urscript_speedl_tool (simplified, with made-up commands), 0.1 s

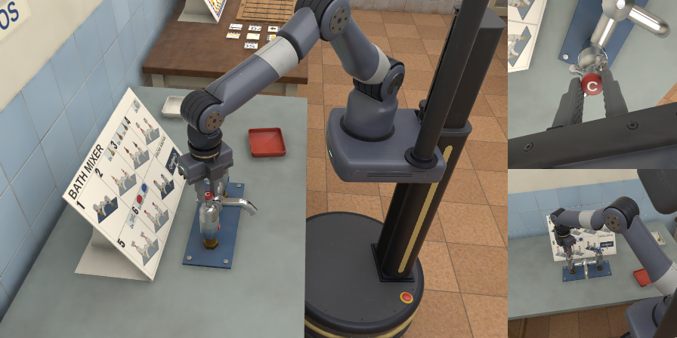R -90 724 732, -1 100 0, 80 1 60, 23. Base. Camera 1732, 1 66 75, 100 -2 0

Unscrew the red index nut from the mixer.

speedl(in_tool([0.000, 0.000, 0.000, 0.00, -0.02, -2.04]), a=5)
rq_move(254)
set_base([0.000, 0.000, 0.00])
